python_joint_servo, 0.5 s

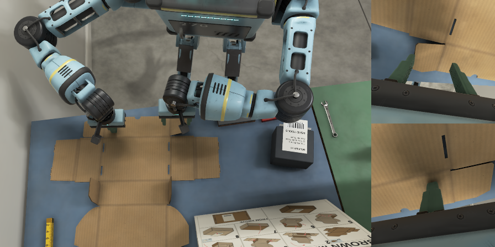R joints 95 60 -78 117 76 -88 48, 434 -292 15, -3 -1 -100, 14 -99 1, 0. L joints 111 4 -92 100 81 -85 105, 397 -76 58, 2 -6 -100, 15 -99 6, 70. Torso joints 386. Base. Camera 836 38 1098, -38 -7 -92, -13 99 -3
right.servo_j([1.650, 1.055, -1.366, 2.041, 1.335, -1.542, 0.831])
right.gripper.move(0.000)
left.servo_j([1.944, 0.070, -1.603, 1.746, 1.421, -1.492, 1.836])
left.gripper.move(0.070)
torso.move(0.386)
base.move(0.000, 0.000, 0.000)

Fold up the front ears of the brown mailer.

right.servo_j([1.638, 1.050, -1.374, 2.027, 1.330, -1.529, 0.823])
left.servo_j([1.890, 0.137, -1.664, 1.799, 1.349, -1.428, 1.837])
